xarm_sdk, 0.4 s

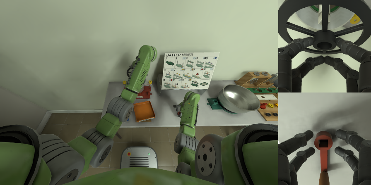R 430 -366 24, -1 -4 -100, 100 -1 -1, 39, tips 18 -27 146, 18 27 147, -18 27 147, -18 -27 147. L 666 22 321, 49 28 -82, -50 86 -1, 35, tips 18 25 147, 18 -26 147, -18 -7 141, -18 6 141. Base. Head 0 55. Camera 106 -3 804, 58 0 -82, 0 -100 0
right.set_servo_cartesian([430.3, -366.3, 24.4, -179.7, 2.0, 89.7])
right.set_gripper_position(260)
right.move_thumb(18.4, -27.2, 146.4)
right.move_index(18.4, 27.5, 146.7)
right.move_middle(-18.4, 27.5, 146.7)
right.move_ring(-18.4, -27.3, 146.8)
left.set_servo_cartesian([666.0, 21.7, 321.2, -179.6, 34.7, -149.6])
left.set_gripper_position(236)
left.move_thumb(18.4, 25.0, 146.8)
left.move_index(18.4, -26.0, 147.1)
left.move_middle(-18.4, -6.6, 141.4)
left.move_ring(-18.4, 5.9, 141.4)
base.move(0.0, 0.0, 0.0)
head.move(-0.3, 54.7)

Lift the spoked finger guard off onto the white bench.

right.set_servo_cartesian([446.5, -347.2, 75.0, -179.8, 2.0, 86.1])
right.set_gripper_position(290)
right.move_thumb(18.4, -30.2, 146.4)
right.move_index(18.4, 29.5, 146.7)
right.move_middle(-18.4, 29.5, 146.7)
right.move_ring(-18.4, -29.3, 146.8)
left.set_servo_cartesian([692.1, 92.0, 322.7, -175.0, 32.8, -150.7])
left.set_gripper_position(137)
left.move_thumb(18.4, 10.6, 142.8)
left.move_index(18.4, -4.5, 140.1)
left.move_middle(-18.4, -6.9, 141.5)
left.move_ring(-18.4, 6.3, 141.5)
base.move(0.0, -0.1, 0.0)
head.move(-0.2, 54.7)
